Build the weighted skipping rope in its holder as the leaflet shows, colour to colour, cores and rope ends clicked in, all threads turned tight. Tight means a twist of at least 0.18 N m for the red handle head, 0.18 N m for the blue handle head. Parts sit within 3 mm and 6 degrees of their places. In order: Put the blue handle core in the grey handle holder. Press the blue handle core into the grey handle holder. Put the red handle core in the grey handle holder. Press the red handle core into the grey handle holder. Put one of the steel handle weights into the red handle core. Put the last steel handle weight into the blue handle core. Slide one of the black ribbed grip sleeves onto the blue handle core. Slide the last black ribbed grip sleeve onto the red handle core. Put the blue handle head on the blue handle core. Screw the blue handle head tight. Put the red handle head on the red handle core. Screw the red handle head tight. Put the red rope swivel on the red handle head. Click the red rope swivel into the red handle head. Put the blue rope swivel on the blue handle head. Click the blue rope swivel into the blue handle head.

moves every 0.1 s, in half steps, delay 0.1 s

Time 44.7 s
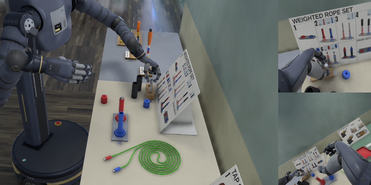C534 R461637490555539574581495442049t515515624i521579626m504579625r488580622l473582610e374685496 L539720602507589455401500485022t515471624i523434625m507435625r490460566l479461559e485682696

L500500500t500496500i500503500m500504500
Lt500496500i500504500m500504500
Lt500496500m500504500
Lt499496500i500504500m500504500
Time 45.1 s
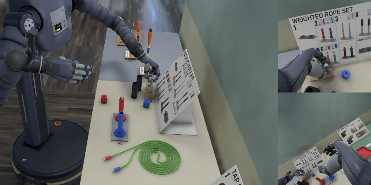C534 R461637490555539574581495442049t515515624i521579626m504579625r488580622l473582610e374685496 L539720602507589455401500485012t516466625i523439625m507440625r490460566l479461559e485682696

Lt499498500i500504500m500505500
Lt500501500i500504500m500499500
Lt500496499i500499500m500501500
Lt501490497i500500499m499502498r500500499l500499499
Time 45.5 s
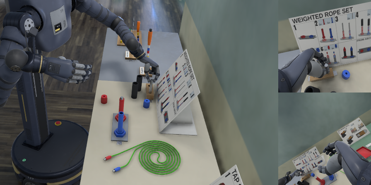C534 R461637490555539574581495442049t515515624i521579626m504579625r488580622l473582610e374685496 L539720602507589455401500485011t515467625i524441625m507441625r490460566l479461559e485682696

L500496500t501489497i500502499m499504498r500500497l501500497
L500478500t500492497i499504499l501499497e510486503
L500454500m500505498r500500497
L497428495500504500500t501492498m500506498r500500497l500500498
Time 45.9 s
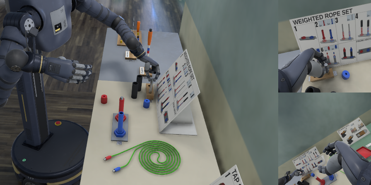C534 R461637490555539574581495442049t515515624i521579626m504579625r488580622l473582610e374685496 L540716602507589455401500484009t515464624i523440625m506441625r490460563l479460556e487680697

L492412483502508501500t501491498i499504499l500500498
L477426454502512499500t501489497r500500497l500500498
L462452426502516499500i499505498l500499498e528492443
L455468411502518499500r500499497l500499498e527496431
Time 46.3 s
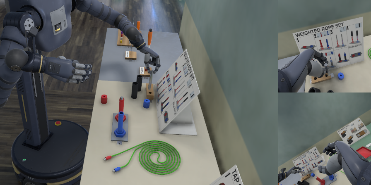C534 R461637490555539574581495442049t515515624i521579626m504579625r488580622l473582610e374685496 L535702593504590456400501493009t515464624i523440625m506441625r491460559l479460554e492677690

L457470408502520499500m500506497l500499498e522496425
L455474407502520499500e519496420
L454474409502520499500r499499499l500499499
L454474411504522499500
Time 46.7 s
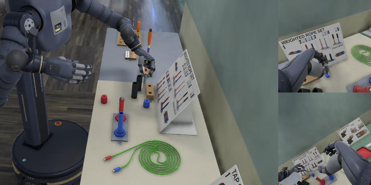C534 R461637490555539574581495442049t515515624i521579626m504579625r488580622l473582610e374685496 L525696573499591458400502507008t515464624i523440625m506441625r490459557l478459552e496676673

L454472409502522499500
L455472407502520499500r500499499e506482417
L454472409502520499500e504476416
L454472409503520497500e500476417
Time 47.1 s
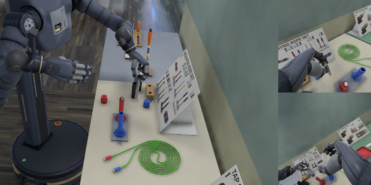C534 R461637490555539574581495442049t515515624i521579626m504579625r488580622l473582610e374685496 L516690553493592461403502523008t515464624i523440625m506441625r490458556l478458551e498672656

L454474409503520497500e494476415
L454472409502520499500e489474416
L456472409502518499500e485470417
L457474414501516498500e482466421
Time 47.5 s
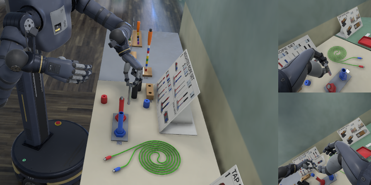C534 R461637490555539574581495442049t515515624i521579626m504579625r488580622l473582610e374685496 L505685531489593465408503538008t515464624i523440625m506441625r490458556l478458551e496666637

L459478423501516498500e489450433
L471494447501510498500e498452460
L486508474500506500500e504466485
L496512491e505480497
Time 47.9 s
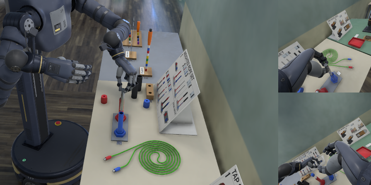C534 R461638490555539574581495442049t515515624i521579626m504579625r488580622l473582610e374685496 L500684521487593467410503544008t515464624i523440625m506441625r490458556l478458551e495658628

L501506498e506484502
Le504490501
hold
hold
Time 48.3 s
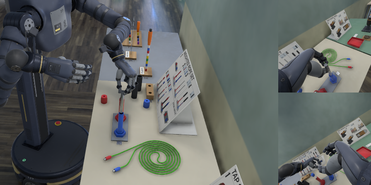C534 R461637490555539574581495442049t515515624i521579626m504579625r488580622l473582610e374685496 L500685521487593466410503544008t515464624i523440625m506441625r490458556l478458551e495655628

hold
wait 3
L499500502
Le505488503
L501502502e509480506
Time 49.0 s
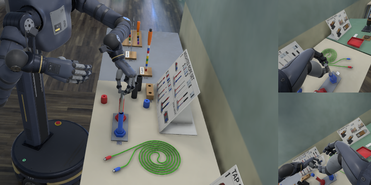C534 R461638490555539574581495442049t515515624i521579626m504579625r488580622l473582610e374685496 L500685521487593466410503544008t515464624i523440625m506441625r490458556l478458551e496655628

Le507480504
L502504501
L500508500e504488501
L499512502e505486503
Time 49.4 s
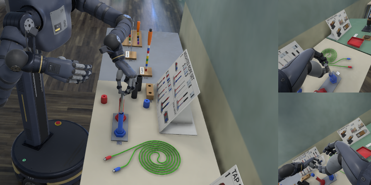C534 R461637490555539574581495442049t515515624i521579626m504579625r488580622l473582610e374685496 L500687521486593466410503544008t515464624i523440625m506441625r490458556l478458551e497652629

L501508502e504488501
Le502494501
hold
L500498500
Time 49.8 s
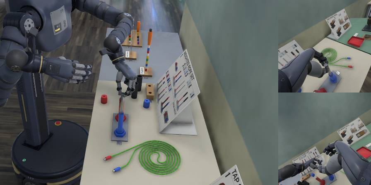C534 R461637490555539574581495442049t515515624i521579626m504579625r488580622l473582610e374685496 L500688521487593466410503544008t515464624i523440625m506441625r490458556l478458551e497650629

hold
L500502500
L498522501e501502504
L497546503e499508502
L499560504
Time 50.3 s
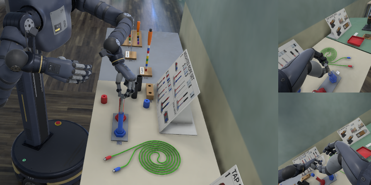C534 R461637490555539574581495442049t515515624i521579626m504579625r488580622l473582610e374685496 L500693521487593466410503544008t515464624i523440625m506441625r490458556l478458551e497651629

L498566501
L498568501
L498562501
L499548502
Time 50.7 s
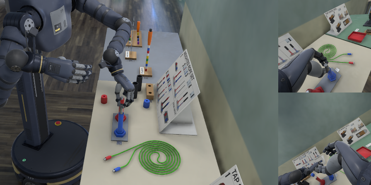C534 R461637490555539574581495442049t515515624i521579626m504579625r488580622l473582610e374685496 L500707522487593466410503544008t515464624i523440625m506441625r490458556l478458551e495659630

L499534502t500492498i500503499m500505498e496510499
L500518500t500497499i500501499m500502499e499502498
Lt500501500i500499500m500499500
Lt500502500i500498500m500497500
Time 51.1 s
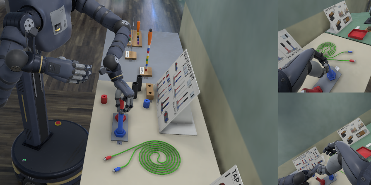C534 R461637490555539574581495442049t515515624i521579626m504579625r488580622l473582610e374685496 L500712522487593466410503544010t515466625i523440625m506441625r490458556l478458551e495661629

Lt500503499i500497500m500496500
Lt500504500i500495500m500495500
Lt500506500m500496500r500500503l501502502
Lm500497500r500501504l500501503
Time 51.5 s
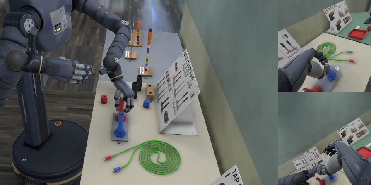C534 R461637490555539574581495442049t515515624i521579626m504579625r488580622l473582610e374685496 L500712522487593466410503544020t515470624i523435625m506436625r490458557l478459552e495661629

Lr500500505l500502506
Lr500501505
Lr500500503l500500503
Lr500500502l501500502
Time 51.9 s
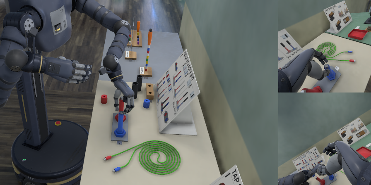C534 R461637490555539574581495442049t515515624i521579626m504579625r488580622l473582610e374685496 L500712522487593466410503544023t515472624i523434625m506434625r490459563l478460558e495661629

Lr500500502
Ri500501500
Rt500497501i499505501m500496498r500499500 Lr500501501l500500501
Rt500489501i498513501m500479488r500485494l500495500 Lr500501501
Rt500480500i496519500m501467469r501466477l503474492
Rt500478498i495519497m502472461r502465459l507459472
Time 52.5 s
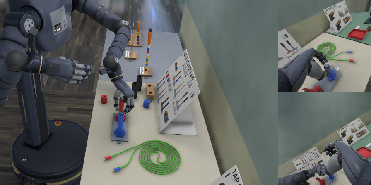C534 R461637490555539574581495442054t515507625i519589627m504564617r487569618l473577609e374685496 L500712522487593466410503544023t515472624i523434625m506434625r490459566l479461559e495661629

Ri496512497m502487468r504481457l506467456
Rm501498482r502494474l503486464
Rm500500492r500499491l500499480
Rm500500496r500500494l500501493
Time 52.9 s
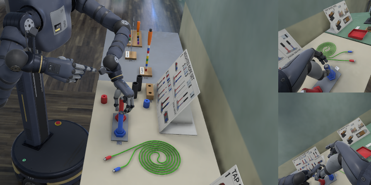C534 R461637490555539574581495442070t515489623i515605624m506544577r491540571l479538565e374685496 L500712522487593466410503544023t515472624i523434625m506434625r490460566l479461560e495661629

Rl500501497 L499496502t500505500i500495500m500495500
Rr500500498 L502476509t500507500i500492500m500492500
Rr500500499 L507456514
L508450517
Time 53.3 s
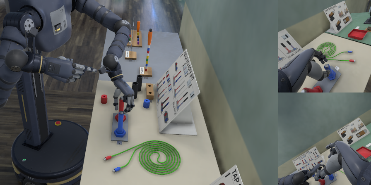C534 R461637490555539574581495442071t515488623i515605624m506543575r490540567l478539560e374685496 L500708523487593466410503544035t515478624i523428625m506428625r490460566l479461560e496659631

L504456516
L504472509
L501490504
hold
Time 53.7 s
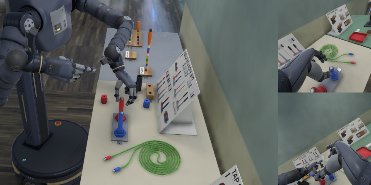C534 R461637490555539574581495442071t515488623i515605624m506543574r490541566l478539560e374685496 L501701525487593466410503544038t515479624i523426625m506426625r490460566l479461560e498656633

L500500500
Li500500501
Lt501504501i500496502m499504498
Lt500514502i497485502m499517488
Lt500524500i495477500m499529468
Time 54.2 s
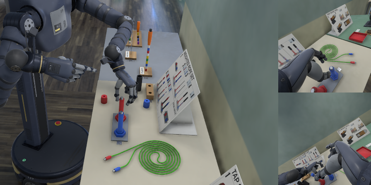C534 R461637490555539574581495442071t515488623i515605624m506543574r490541566l478539560e374685496 L501701525487593466410503544043t515485626i523420627m506434621r490460566l479461560e498656633

Lt500526498i493476497m500523459
Lt501519497i495484496m501510466
Lm501502486
Lt500503499i499497499m501501494
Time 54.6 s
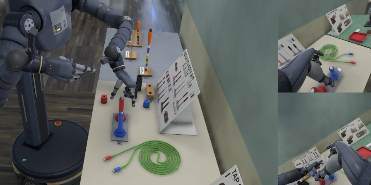C534 R461637490555539574581495442071t515488623i515605624m506543574r490541566l478539560e374685496 L501701525487593466410503544070t515511623i516395624m506457577r490460566l479461560e498656633

Lm500500497
hold
hold
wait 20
L504504522500498500500t500489502i500512502
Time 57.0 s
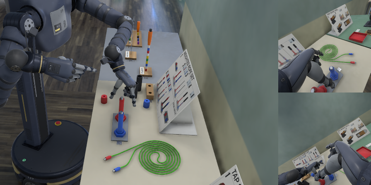C534 R461637490555539574581495442071t515488623i515605624m506543574r490541566l478539560e374685496 L501701525487593466410503544072t515512623i516394623m506457574r490460566l479461560e498656633

L512508549498494499500t500483502i500518502e517502544
L519514577498492501500t500485501i500516501e524508573
L522518595498490501500t500490500i500512500e524512589
L523522606497488503500t500491499i500505500e519518600
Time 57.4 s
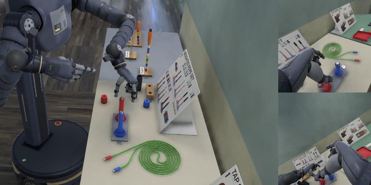C534 R461637490555539574581495442071t515488623i515605624m506543574r490541566l478539560e374685496 L504704540488593464408504539044t515494625i516414625m506457574r490460566l479461560e502658647

L525520606495486503500t500495500i500505500e512516603
L525520606495486503500t500496500i500504500e505516605
L523522606498486501500t500499500i500501500e499512603
L523522606497486503500t500495500i500505500m500500499r500500499l500500499e493508604
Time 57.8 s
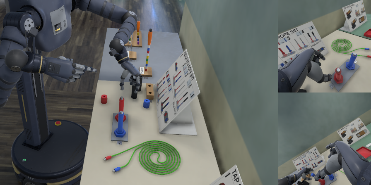C534 R461637490555539574581495442071t515488623i515605624m506543574r490541566l478539560e374685496 L509708562491591460404503529036t515488625i516419625m506457574r490460566l479461560e503661669

L525520606497486503500t500499500i500501500m501500500r500500501l501500500e487504604
L525522608497486503500t500498500i500503500m501500500r500500501e480500604
L523522608498486501500i500499500m500500501l500500501e474496603
L523522606496486501500m499500500
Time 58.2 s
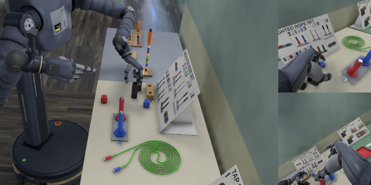C534 R461637490555539574581495442071t515488623i515605624m506543574r490541566l478539560e374685496 L515712585494590457402502519032t515486625i516422626m507457574r490460566l479461560e499661691

L525520606495486503500
L525520606497486503500
L523520606497486503500e454480587
L522520601498488501500e454474579
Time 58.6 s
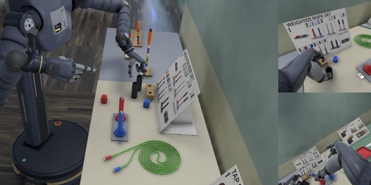C534 R461637490555539574581495442071t515488623i515605624m506543574r490541566l478539560e374685496 L520717608497589454400501508032t515486625i516421625m506457574r490460566l478461560e489659711

L522520595498490501500e454472570
L518514573498492501500
L512510549498494501500
L506504524
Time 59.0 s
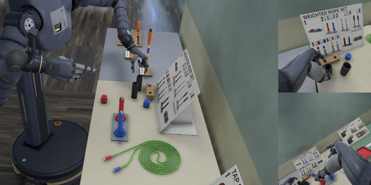C534 R461637490555539574581495442071t515488623i515605624m506543574r490541566l478539560e374685496 L523720623499587452400500503032t515486625i516421625m506457574r490460566l478461560e481654723

L503504511
hold
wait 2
L500498500
hold
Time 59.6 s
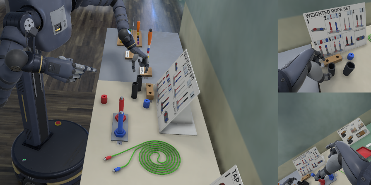C534 R461637490555539574581495442071t515488623i515605624m506543574r490541566l478539560e374685496 L524720625499587452400500502032t515486625i516421625m506457574r490460566l478461560e481654724

hold
hold
L500514494500498500500
L500526485
L499534481
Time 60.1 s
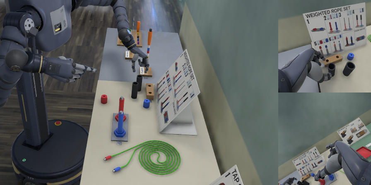C534 R461637490555539574581495442071t515488623i515605624m506543574r490541566l478539560e374685496 L524722624499587452400500501032t515486625i516421625m506457574r490460566l478461560e482656722

L501534482
L498530483
L499524487t500496500i500504500
L500516492t500495500i500505500
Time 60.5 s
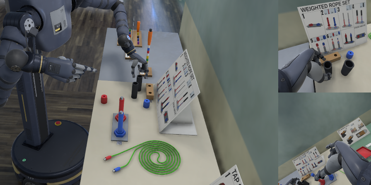C534 R461637490555539574581495442071t515488623i515605624m506543574r490541566l478539560e374685496 L524729620499587452400500501031t515485625i516422626m506457574r490460566l478461560e483661718

L499508496t500495500i500505500
Lt500496500i500505500
Lt500496500i500505500
L500500500t499496500i499505500
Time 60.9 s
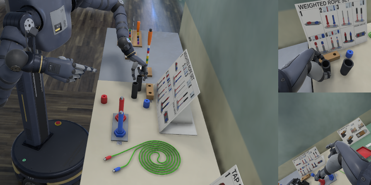C534 R461637490555539574581495442071t515488623i515605624m506543574r490541566l478539560e374685496 L524730619499587452400500501023t515480625i516427626m506457574r490460566l478461560e483662718

Lt499496500i499505500
Lt500495500i500506500
Lt500495500i500504500
Lt501496499i501505499r500500499l500500499
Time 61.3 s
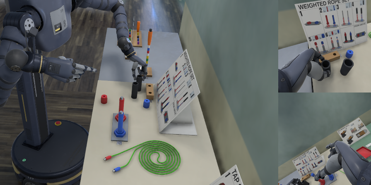C534 R461637490555539574581495442071t515488623i515605624m506543574r490541566l478539560e374685496 L524730619499587452400500501017t515476625i515431626m506457574r490460566l478461560e483662718

Lt501492498i501510497m500500498r500500497l501500498
Lt501487497i502514496m500500497l501500497
Lm500500497r500500497
L500496500t501485497i501513497m500500497r500500497l501500497
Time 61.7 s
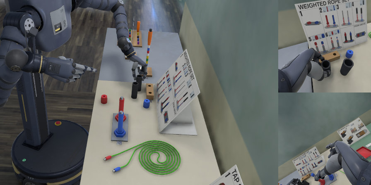C534 R461637490555539574581495442071t515488623i515605624m506543574r490541566l478539560e374685496 L524730619499588452400500501016t515476625i516433625m506457572r490460564l479461558e483662718

L498476499m500500497r500500497
L496450499m500500497r500500497l500500498e506470508
L481424495502502501500i502514496m500500497r500500497l500500498
L460410485502506501500
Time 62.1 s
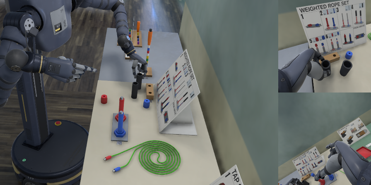C534 R461637490555539574581495442071t515488623i515605624m506543574r490541566l478539560e374685496 L522721619499588452400500502015t515475625i515433626m506457567r490460560l479461554e484657719

L440414476500506500500t501487496m500500497r500499497l500499498
L429422462500508500500
L433434443500508500500
L442442424500508500500t501486497m500499498r499499499l500499499e550506431
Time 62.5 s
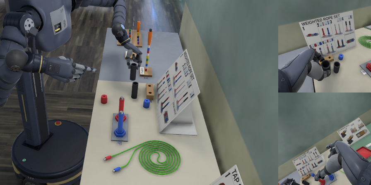C534 R461637491555539574581495442071t515488623i515605624m506543574r490541566l478539560e374685496 L508704611497588452400500507016t515475624i515433625m506457565r491459557l479460552e487655716

L452452408499508502500e559508404
L461458400501508502500e559510389
L468462396502508501500m500499499r500498499l500499499e553510382
L472464395500508500500e542504381
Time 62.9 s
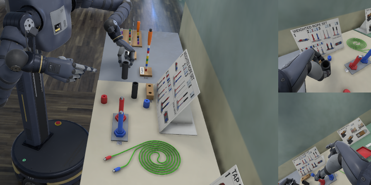C534 R461637490555539574581495442071t515488623i515605624m506543574r490541566l478539560e374685496 L500696593494588453401499512016t515475624i515433625m506456563r490458556l478459551e499656694

L475468394500508500500e532500380
L477470392500508500500e523494382
L482474390500508500500e514494386
L486478389498508499500e505492389
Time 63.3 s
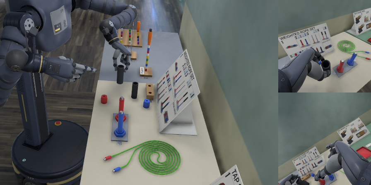C534 R461637490555539574581495442071t515488623i515605624m506543574r490541566l478539560e374685496 L495689570491588454402499518017t515475624i515433625m506455562r490457556l478458551e505656669

L495484387498508499500e497490396
L503490387500508500500e490490400
L512496387500506500500e484492405
L519504389498506499500e480496414
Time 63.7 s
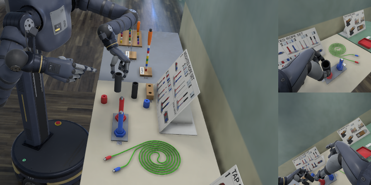C534 R461637490555539574581495442071t515488623i515605624m506543574r490541566l478539560e374685496 L495686546488588455403499523017t515475624i515433625m506455562r490457556l478458551e503653647

L522510394498506499500e475496417
L524512405498506499500e474496429
L518518434
L511522466498502499500
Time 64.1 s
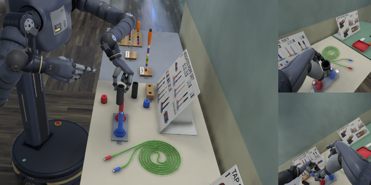C534 R461637490555539574581495442071t515488623i515605624m506543574r490541566l478539560e374685496 L499689523486588455404499528017t515475624i515433625m506455562r490457556l478458551e498653632

L505518489
L505510497
hold
L500502500
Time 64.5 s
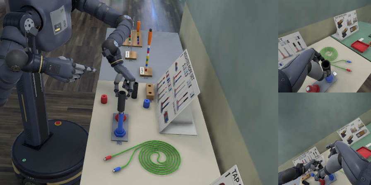C534 R461637490555539574581495442071t515488623i515605624m506543574r490541566l478539560e374685496 L500691522486588455404499528017t515475624i515433625m506455562r490457556l478458551e497654630

hold
hold
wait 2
L500502500
L500504500
